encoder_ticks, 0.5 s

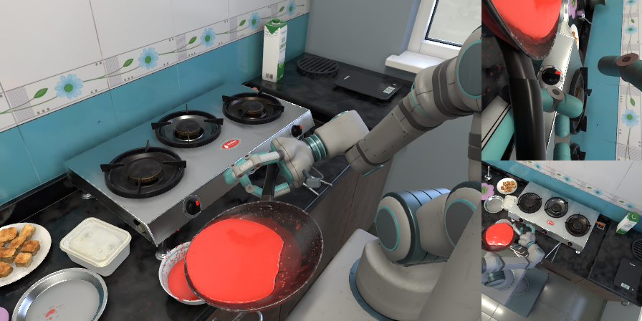R joints 42 -43 56 131 -111 -81 72, 381 55 152, 47 81 -34, 66 -7 75, 67, tips 0 15 150, 50 29 179, -50 29 179. Camera -23 537 696, 51 -62 -60, -77 -64 1
2531,1564,2690,3542,784,1130,2864,67,0,15,150,50,29,179,-50,29,179

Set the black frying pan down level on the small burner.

2539,1579,2695,3534,790,1097,2861,71,0,21,145,49,29,179,-50,29,179
